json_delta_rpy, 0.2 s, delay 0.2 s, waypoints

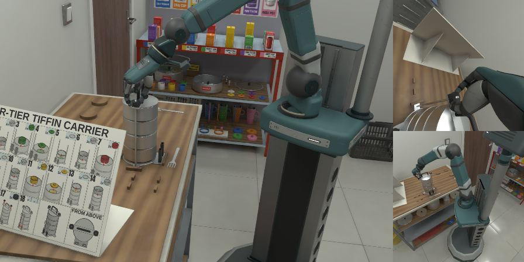R 503 -332 1144, -7 -19 -98, 92 -39 1, 10, tips 12 29 124, 16 64 124, 6 43 69. Base. Camera 1325 459 1620, -74 -51 -45, -59 80 6

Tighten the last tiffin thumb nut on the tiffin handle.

{"arm": {"position": {"x": -3.1, "y": -3.1, "z": 0.8}, "rotation": {"roll": 24.1, "pitch": -9.8, "yaw": -37.5}, "grip": 0.00, "thumb": {"thumb_x": 5.9, "thumb_y": 19.9, "thumb_z": -5.9}, "index": {"index_x": 1.8, "index_y": -15.7, "index_z": -5.1}, "middle": {"middle_x": 0.0, "middle_y": 0.0, "middle_z": -3.9}}, "base": {"forward": 0.2, "left": 0.0, "turn_left": 0.1}}
